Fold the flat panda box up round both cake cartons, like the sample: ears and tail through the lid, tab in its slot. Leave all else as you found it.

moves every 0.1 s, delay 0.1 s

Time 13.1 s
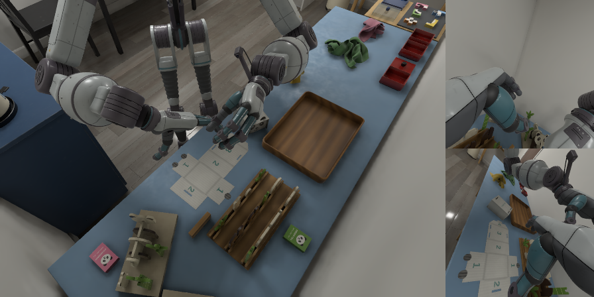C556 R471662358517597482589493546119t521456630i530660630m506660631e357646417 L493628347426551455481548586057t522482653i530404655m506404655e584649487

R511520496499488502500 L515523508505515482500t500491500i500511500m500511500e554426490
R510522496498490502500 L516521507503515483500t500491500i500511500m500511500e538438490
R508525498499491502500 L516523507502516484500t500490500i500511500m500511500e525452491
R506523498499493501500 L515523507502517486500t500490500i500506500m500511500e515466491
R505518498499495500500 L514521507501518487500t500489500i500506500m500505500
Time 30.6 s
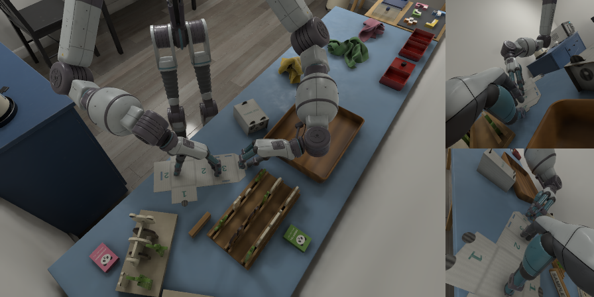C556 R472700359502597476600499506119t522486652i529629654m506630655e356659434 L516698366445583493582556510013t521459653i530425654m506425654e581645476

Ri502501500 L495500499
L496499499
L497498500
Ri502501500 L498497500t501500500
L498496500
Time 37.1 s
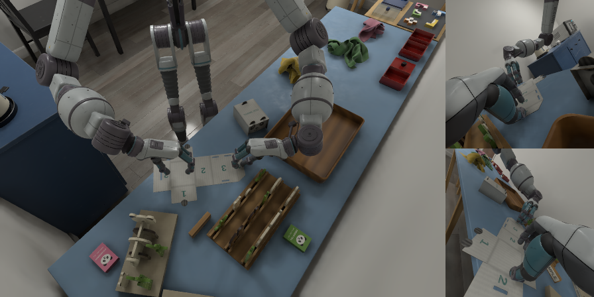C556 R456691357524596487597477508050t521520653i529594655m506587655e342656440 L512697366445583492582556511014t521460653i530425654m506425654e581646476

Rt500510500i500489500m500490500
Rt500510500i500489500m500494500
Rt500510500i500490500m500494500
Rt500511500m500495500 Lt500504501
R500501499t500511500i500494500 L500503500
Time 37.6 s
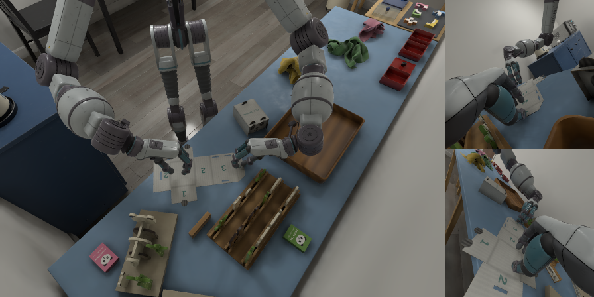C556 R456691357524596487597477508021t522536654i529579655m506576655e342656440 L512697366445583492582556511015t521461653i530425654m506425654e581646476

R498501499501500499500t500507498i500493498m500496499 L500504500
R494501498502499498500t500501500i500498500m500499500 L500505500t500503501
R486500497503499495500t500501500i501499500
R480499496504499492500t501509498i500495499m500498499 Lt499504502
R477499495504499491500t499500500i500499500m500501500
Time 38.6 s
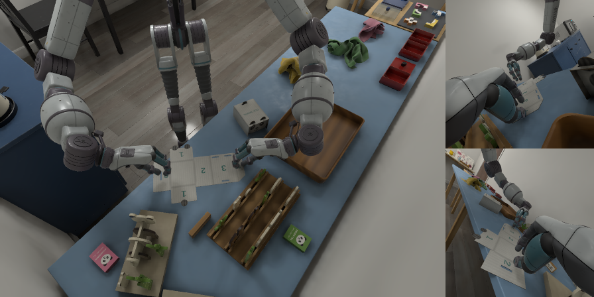C556 R438690355548588500588452507013t521541653i530574655m506575655e337657446 L512697366445583492582556511012t521458654i530425654m506425654e581646476

R480499495504499492500
R483500497504499494500 L498502500
R491501498 L499498500
R498500499500500499500 L499493500t500506500
R501500500500500500500 L500488500t500504500
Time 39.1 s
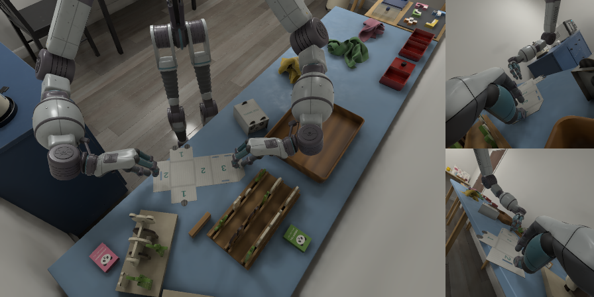C556 R432689354555584503583445506013t521541653i530574655m506575655e337658448 L512696366445583492582556512017t521463654i530425654m506425654e581646477

L501484500t500498499
R500500500 L501483500t500495499
L500485500
L500492500
hold
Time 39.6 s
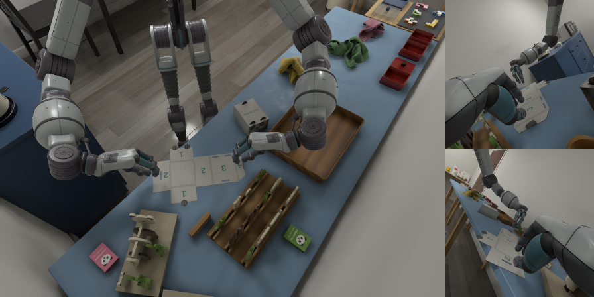C556 R433689354554584504584446506013t521541653i530574655m506575655e337657448 L512688366445583492582556511014t521460653i530425654m506425654e584644477

hold
hold
L498500500500500499500t500501500i500498500m500499500
L496501500500500498500t500505500i500495500m500495500
L495501499500499497500t500508500i500492500m500492500
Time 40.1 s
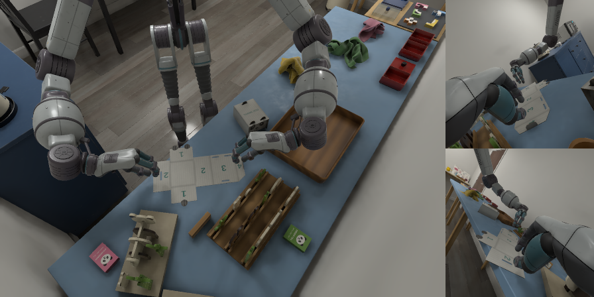C556 R433689354554584504584446506013t521541653i530574655m506575655e337657448 L511688366446584492583554511020t521462653i530422654m506422654e584644477

L494501498499498497500t500510500i500490500m500490500e504496500
L492501498499498496500t501511500i500489500m500489500
L491501498499498495500t501511500i500489500m500489500
L490501498499498495500t500511500i500489500m500489500
L490501498499498495500t500511500i500489500m500489500
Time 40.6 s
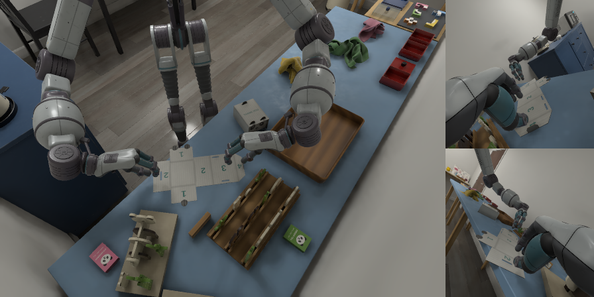C556 R433689354554584504584446506013t521541653i530574655m506575655e337657448 L507689365454588489587547514054t521479653i530404654m506404654e585642477

L490501498499498494500t500511500i500489500m500489500
L490500498499498494500t500512500i500489500m500489500
L490501498499498494500t500512500i500490500m500490500
L490501498499498495500t500511500i500490500m500490500
L489501498499498495500t500511500i500490500m500489500
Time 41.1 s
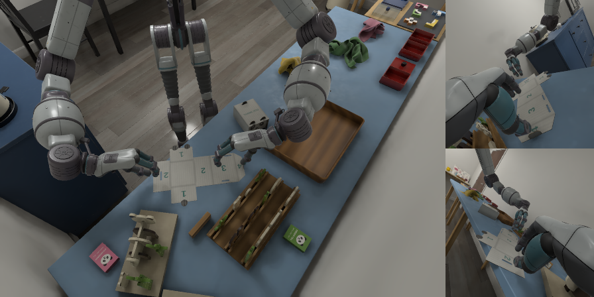C556 R433689354554584504584446506013t521541653i530574655m506575655e337657448 L502690364463592486591539516086t521495653i530389655m506389655e586640475

L489501497499498494500t500511500i500489500m500489500
L490501497499498494500t500511500i500491500m500489500
L490502498499498495500t500510499i500493500m500490500
L490502498499498495500t500507499i500495500m500492500
L489501498499499494500i500495499e501493493
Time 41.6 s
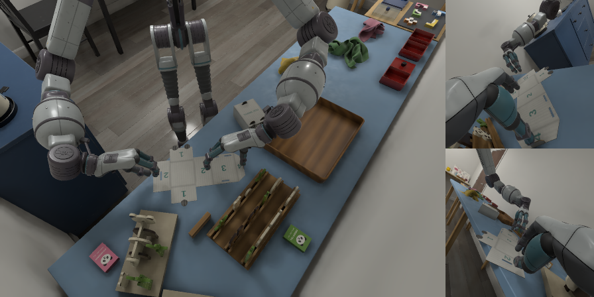C556 R433689354554584504584446506013t521541653i530574655m506575655e337657448 L497691363474595483594529519119t521512652i530374655m506372655e586638473

L489501498499498494500
L490501498499498495500
L490502498499498495500
L490501498499498494500
L489501498499498494500
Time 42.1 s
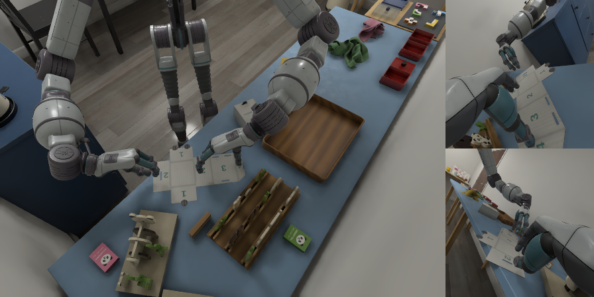C556 R433689354554584504584446506013t521541653i530574655m506575655e337657448 L491691361485597480596519522119t521514652i530370654m506370655e585636468

L489501498499498495500
L490501497499498495500
L490501498499498494500
L490501498499498494500
L490501498499499495500
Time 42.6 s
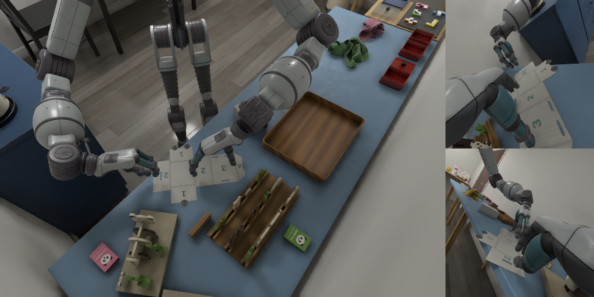C556 R433689354554584504584446506013t521541653i530574655m506575655e337657448 L486692360497598478596508526119t521514652i530370654m506370655e582635464

L491502498499499496500
L492503498499498496500e496498493
L493504498499498496500
L494505499499499497500
L496507500
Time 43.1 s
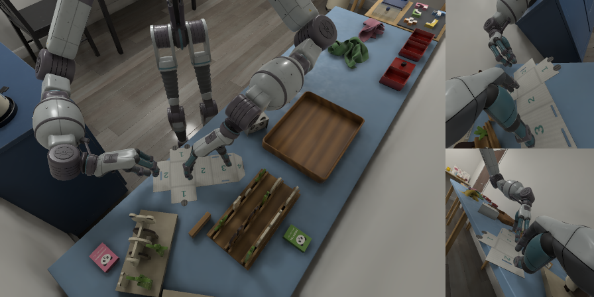C556 R433690354554584504584446506013t521541653i530574655m506575655e337657448 L482695359504597477596503528119t521514652i530370654m506370655e580635460

R500501500 L499508500500500499500
R500507499 L500507500
R499514499 L500506500
R499516499 L500508500
R499513499 L500509500
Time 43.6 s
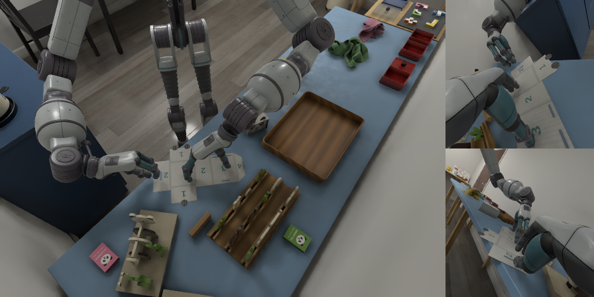C556 R432694353554584504584445506013t521541653i530574655m506575655e339659448 L482698359505597477596502528119t521514652i530370654m506370655e579637460

R499511499 L500509500
R501509500 L500507500
R504505501 L500505501
R507503501t500499501 L500505501t501500500
R509502501t500498501 L500505500
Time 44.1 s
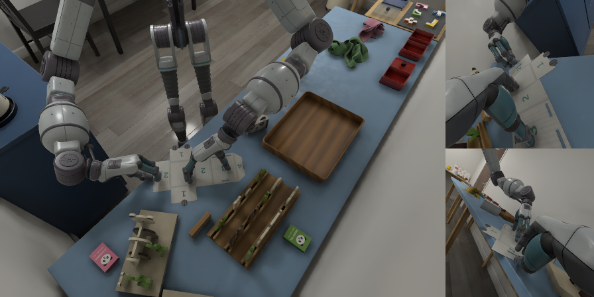C556 R434697353554584504584446506011t521543653i530574655m506575655e340660448 L482701359505597476596502528119t520514651i529370654m506370655e578638461

R510502501
R508501501t500498501
R507499500 Lt503498501i501499500
R506497500t501501500e499499498
R506495500 Li502499500
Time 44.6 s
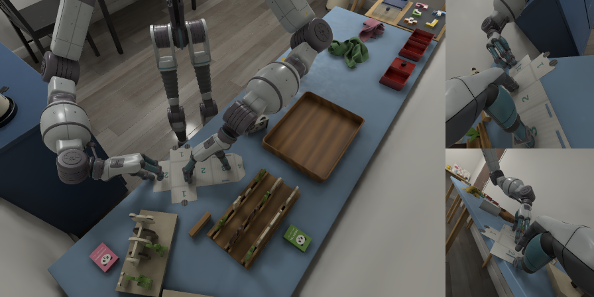C556 R435696354553584504584446506018t521536654i530574655m506575655e340659447 L482701359505597476596502528119t520515651i529371654m506370655e578638461

R506492500t501506499 Li502498500
R507489500t502508499 Lt504498501
R508488500t502511498
R510488501t502513497 Lt503497501
R511489501t502514497 Li502497499
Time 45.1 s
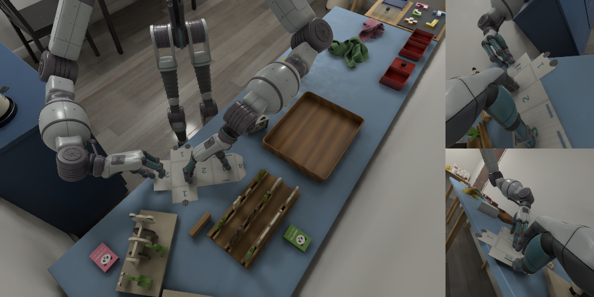C556 R438691354553584503584447506020t521535655i530574655m506575655e339658446 L482701359505597476596502528119t522516651i530372654m506370655e578638461

R510491501t502514497 Li502496499
R501494499t502511497 Lt503495502
R491499498t501509497
R485508497t500501500 Lt502495502i502497499
R484514497t499494502
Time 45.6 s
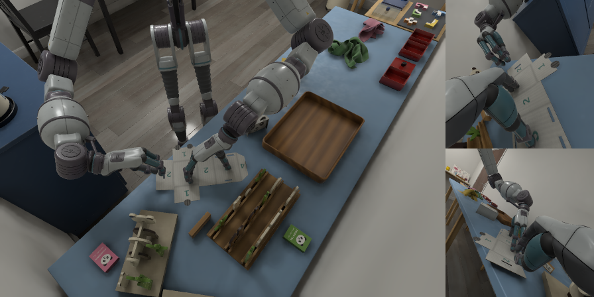C556 R435690353554584504584446506007t523548652i530574655m506575655e339658447 L482701359505597477596502528119t522515652i530369653m506370655e578638461

R486517498t499493502
R489516498t499495501 Lt502495502i501499500
R494510499
hold
Lt502494502
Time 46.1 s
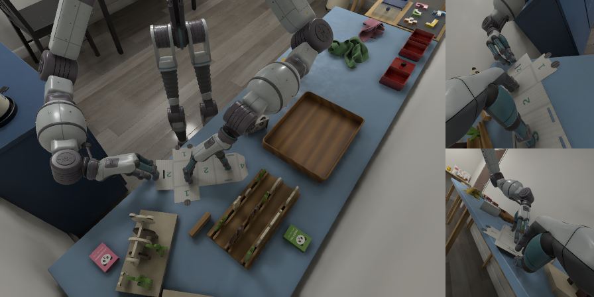C556 R431695353555584504584445506012t522542653i530574655m506575655e339659448 L482701359505597477596502528119t522515652i531369653m506370655e578638461

hold
Li501500500
Li500501500
R500501499 Lt501494502
hold
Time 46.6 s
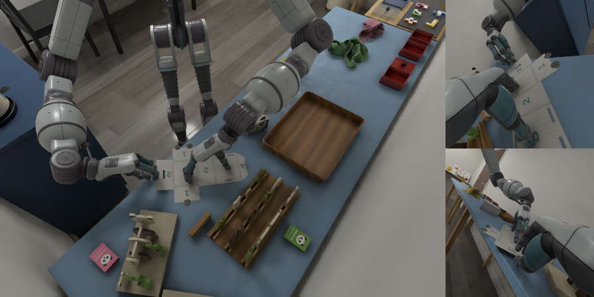C556 R431695353554584504584446506013t522542653i530574655m506575655e339659448 L482701359505597476596502528119t522515652i530371654m506370655e578638461

R500501499 Lt501493502i500498500
hold
R500501499
Lt502494502
hold
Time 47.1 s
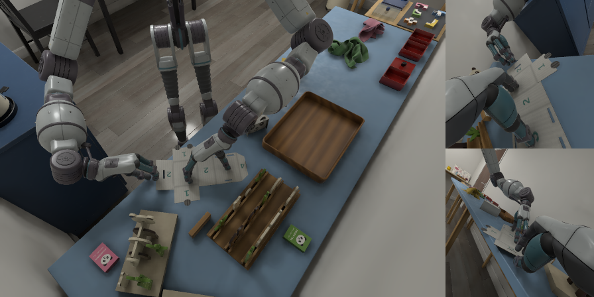C556 R431695353554584504584446506013t522542653i530574655m506575655e339659448 L482701359505597477596502528119t521514652i530369653m506370655e578638461

hold
R506496500 Li501501501
R512493500
R510498500 Li501502501
R505505500
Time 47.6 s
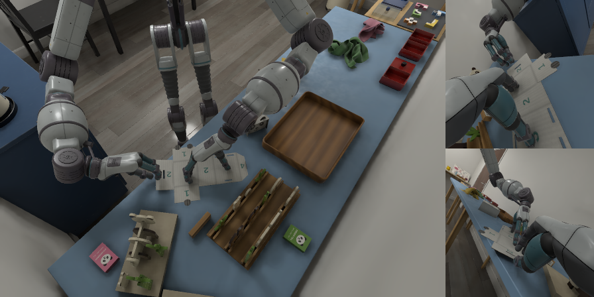C556 R435694353554584504584446506013t522542653i530574655m506575655e340659447 L482701359505597477596502528119t521513652i530369653m506370655e578638461

R505506501
R508503501
R509501500
R509500500
R507499500e499499499 Lt502495502i500502501
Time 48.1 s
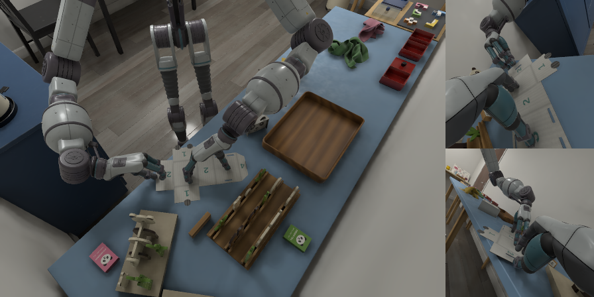C556 R438695354554584504584446505019t521535654i530574655m506575655e342660447 L482701359505597477596502528119t521514652i530370653m506370655e578638461

R505498500t500506499
R506496500t501508498
R508493500t501510498
R509491500t501511498
R509491501t501511498
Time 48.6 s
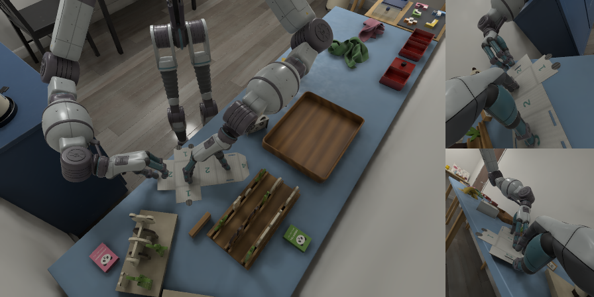C556 R440691354554584503584446505018t521536654i530574655m506575655e341659446 L482700359505597476596502528119t521513652i529372654m506370655e578638461

R511491501t501512497 Li502499500
R510493501t502512497 Lt502496501i502498499
R502496499t502512497
R491500498
R484508498 Li502497499
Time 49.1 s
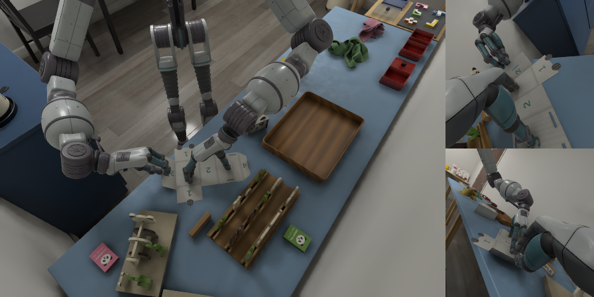C556 R441688354554584504584446506006t522548651i530574655m506575655e340658445 L482700359505597477596502528119t521514652i530373654m506370655e578638461

R483515498t501498501
R486518498t500493502 Li502496498
R489516497t499493502
R494510498t499495501 Li502495498
hold
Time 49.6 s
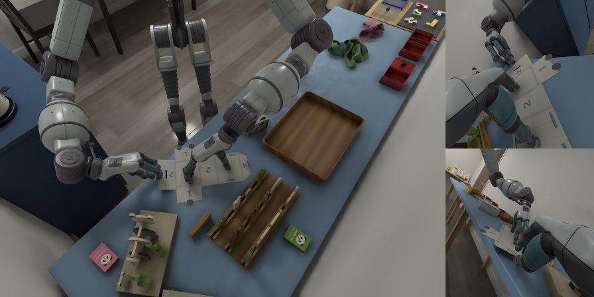C556 R434695353555584504584445506012t521542653i530574655m506575655e340659447 L482700359505597477596502528119t522514652i530372654m506370655e578638461

Li501494498
hold
hold
hold
hold
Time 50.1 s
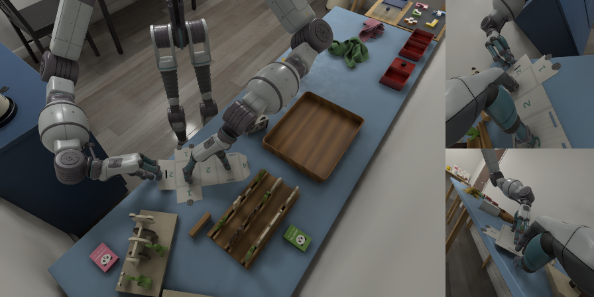C556 R434695353554584504584446506013t521541653i530574655m506575655e340659447 L482701359505597477596501528119t521514652i530367652m506370655e578638461

Lt503495501i501500500
hold
Lt503494501i500501500
Li500501500
Lt503495501
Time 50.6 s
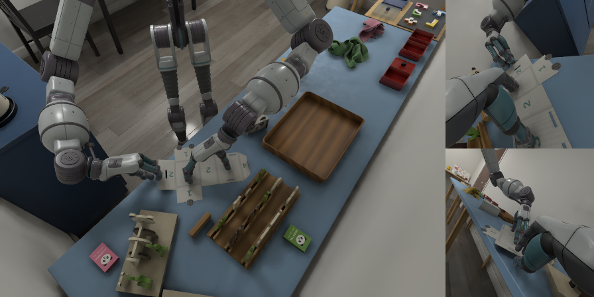C556 R434695353554584504584446506013t521541653i530574655m506575655e340659447 L482700359506597477596501528119t522513651i530370653m506370655e578638461

hold
Lt502496501i500499500
hold
hold
hold
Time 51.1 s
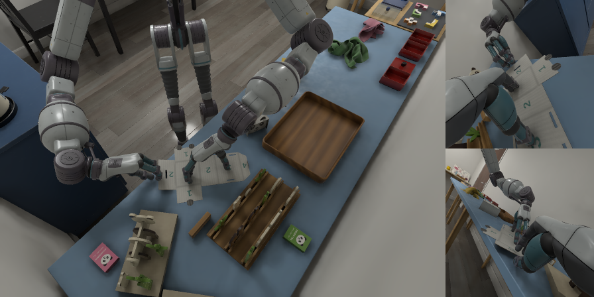C556 R434695353554584504584446506013t521541653i530574655m506575655e340659447 L482700359506597477596501528119t521512652i530369653m506370655e578638460

Li500501501
hold
hold
hold
hold
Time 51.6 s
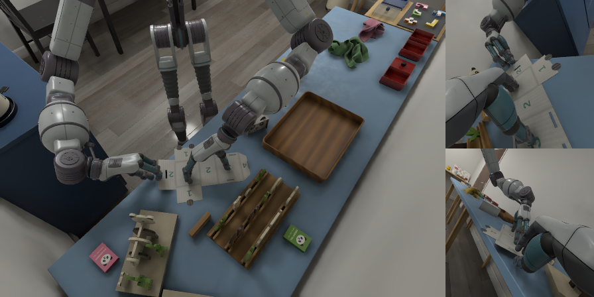C556 R434695353554584504584446506013t521541653i530574655m506575655e340659447 L482700359506597477596501528119t522512652i530369653m506370655e578638460

Li500503501
hold
Lt503497500
Li501504501
hold
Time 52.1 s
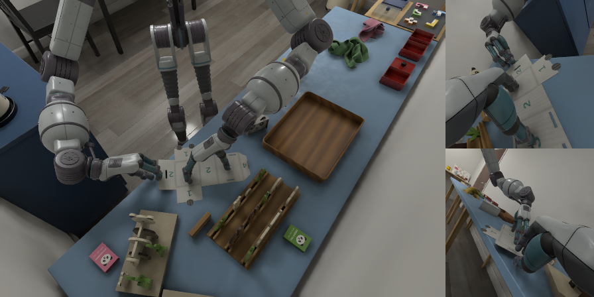C556 R434695353554584504584446506013t521541653i530574655m506575655e340659447 L482700359506597477596501528119t522512651i530369653m506370655e578638460

Lt503495501i501505501
Li500508503
hold
Li500510503
Li500510503
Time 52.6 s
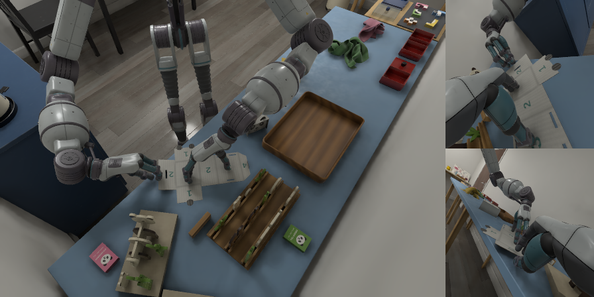C556 R434695353554584504584446506013t521541653i530574655m506575655e340659447 L482700359505597477596502528119t522512651i530372654m506370655e578638460

Li500510502
hold
hold
Li501509503
Li501511503
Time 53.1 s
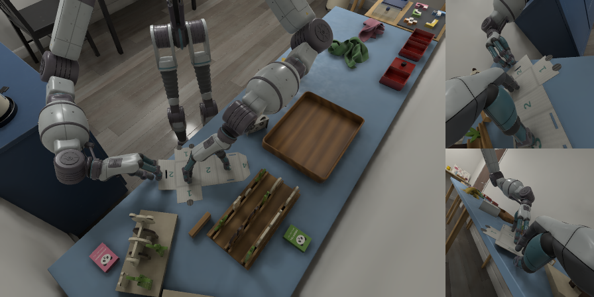C556 R434695353554584504584446506013t521541653i530574655m506575655e340659447 L482700359505597476596502528119t522512651i529375655m506370655e578638461

Li501510502
hold
Lt502495502i501508502
hold
hold
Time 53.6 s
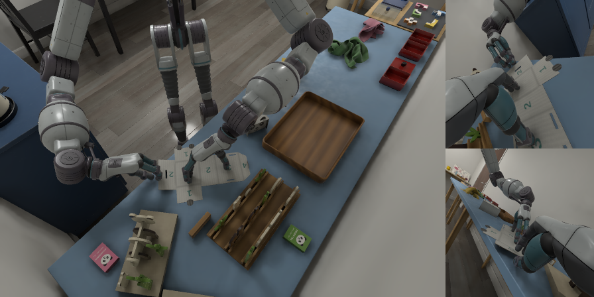C556 R434695353554584504584446506013t521541653i530574655m506575655e340659447 L482700359504597476596502528118t522512652i530377655m506370655e578638461

Lt502496501
hold
Li501507501
hold
Lt501497500i501506501
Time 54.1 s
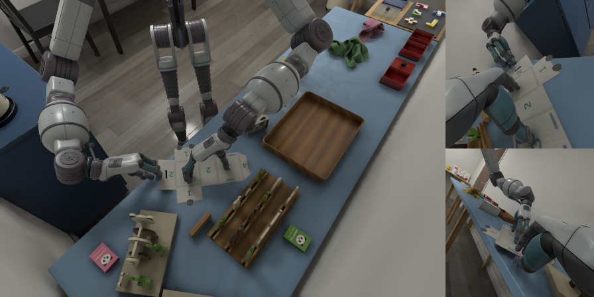C556 R434695353554584504584446506013t521541653i530574655m506575655e340659447 L482700359504597476596503528118t522511652i530376655m506370655e578638461

Li501508502
Li501509503
Li501510502
Li501509502
Li501507501
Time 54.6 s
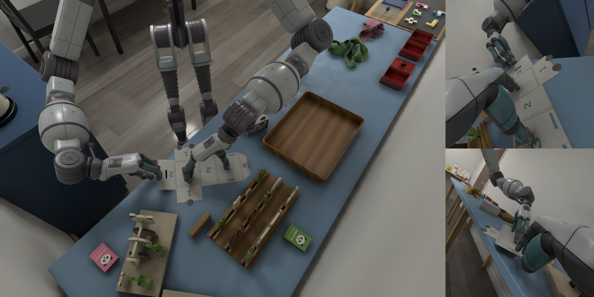C556 R434695353554584504584446506013t521541653i530574655m506575655e340659447 L482700359504597476596503528117t522511651i530377655m506370655e578638461

hold
hold
Li501508502
Li501509502
Lt502498500
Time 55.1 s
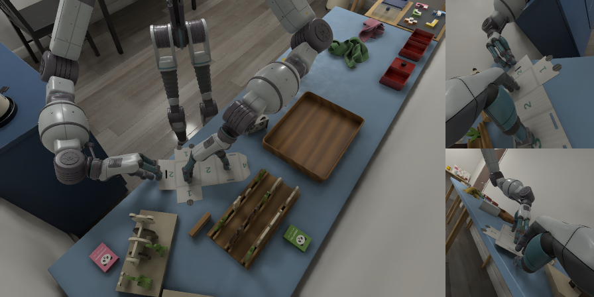C556 R434695353554584504584446506013t521541653i530574655m506575655e340659447 L482700359504597476596503528117t522511651i530377655m506370655e578638461

hold
hold
Li501509502
hold
Lt502498501i501510502
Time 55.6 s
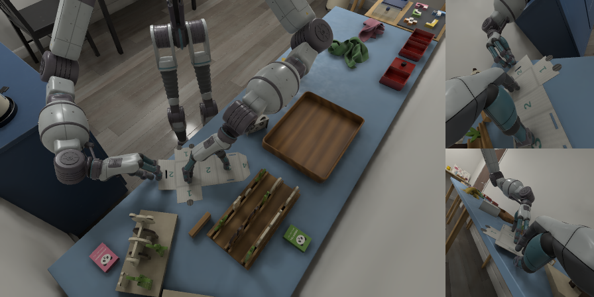C556 R434695353554584504584446506013t521541653i530574655m506575655e340659447 L482700359504597476596503528117t522511651i530377655m506370655e578638461

Li501509502
Li501509502
Li501509502
L503505500
L503497500
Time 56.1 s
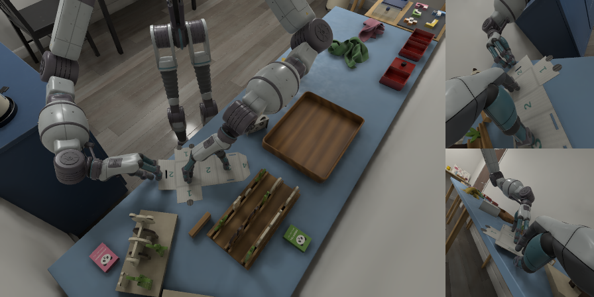C556 R434695353554584504584446506013t521541653i530574655m506575655e340659447 L482700359504597476596503528116t522511651i530378656m506370655e578638461

L507492500
L513492499t499502501i500502500
L515497499500499500500t498504500i500488497
L509505500i499485497
R502503501 L502510500
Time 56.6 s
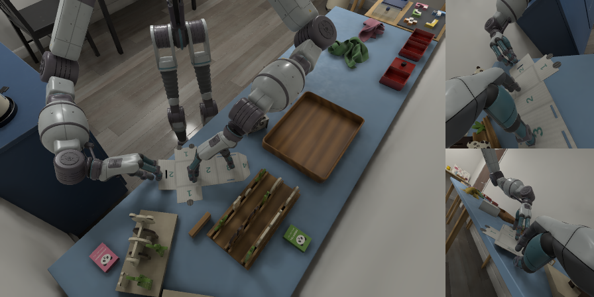C556 R434695353554584504584446506013t521541653i530574655m506575655e340659447 L487699359505597477596503529119t522513652i530373654m506370655e581636462

R507507500 L499510500t500501500i500495499
R512509500 L500507500
R515505502 L500505500
R514499505 L501505501
R512492510
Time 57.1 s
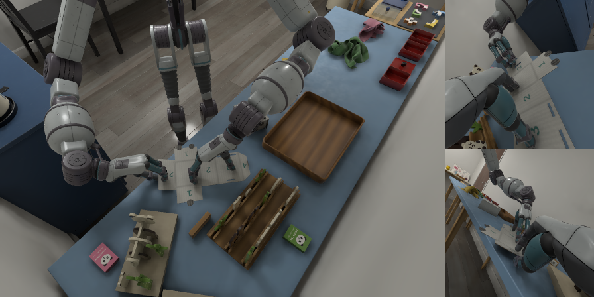C556 R441696354554584504584446506013t521542653i530574655m506575655e343661447 L487701359505597477596502529119t521514652i530371654m506370655e580637463

R511486513 L501505500
R511484516e490498506
R512485517 Li500499500
R515486516
R518489514 Li501499500
